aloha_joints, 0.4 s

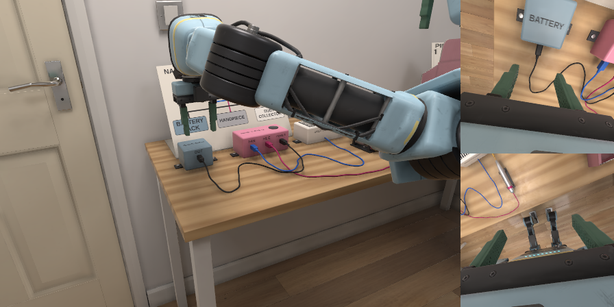R joints 170 12 -80 75 -52 115 -105, 430 -38 1129, 0 0 -100, 0 -100 0, 110. L joints 10 115 29 76 112 -93 9, 498 582 909, 1 0 -100, 18 -98 0, 60. Torso joints 227. Base. Camera -227 654 1132, 91 -18 -38, -22 -97 -5
[0.166, 2.007, 0.503, 1.328, 1.946, -1.626, 0.164, 0.55, 2.960, 0.215, -1.398, 1.308, -0.902, 2.010, -1.827, 1.00, 0.227, 0.000, 0.000, 0.000]

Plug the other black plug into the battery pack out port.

[0.262, 2.041, 0.518, 1.290, 1.968, -1.755, 0.152, 0.55, 2.960, 0.214, -1.399, 1.308, -0.903, 2.010, -1.828, 1.00, 0.227, 0.000, 0.000, 0.000]
